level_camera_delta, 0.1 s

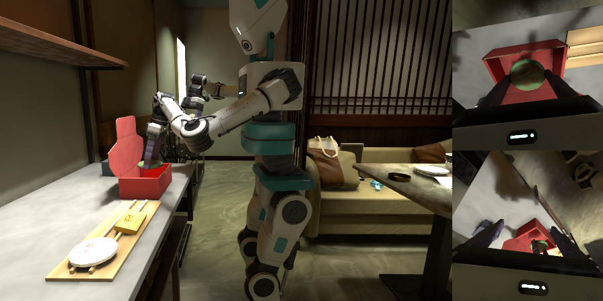R -199 156 1189, -26 94 -23, 66 0 -75, 128. L -305 257 973, -26 97 1, -1 0 -100, 97. Base. Camera 373, 0 21 98, 100 -1 0

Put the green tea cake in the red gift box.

R500500500 L498507500500500500494 B500500500
